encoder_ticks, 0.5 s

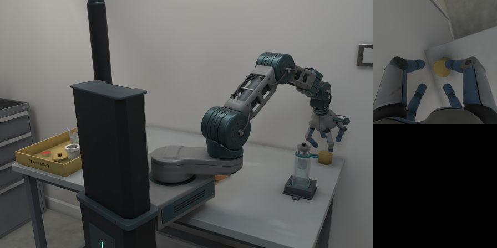R joints 55 -47 47 74 -2 34 -137, 740 -215 95, 42 -4 -91, -57 76 -30, 70, tips 0 -44 157, 44 0 157, 0 44 157, -44 0 157. Torso joints 582. Base. Camera -680 -766 650, 69 65 -31, 68 -73 -2
2676,1518,2580,2889,2028,2437,488,70,0,-44,157,44,0,157,0,44,157,-44,0,157,582,0,0,2048

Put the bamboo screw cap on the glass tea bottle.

2697,1493,2612,2879,2030,2416,490,70,0,-44,157,44,0,157,0,44,157,-45,0,157,582,0,0,2048
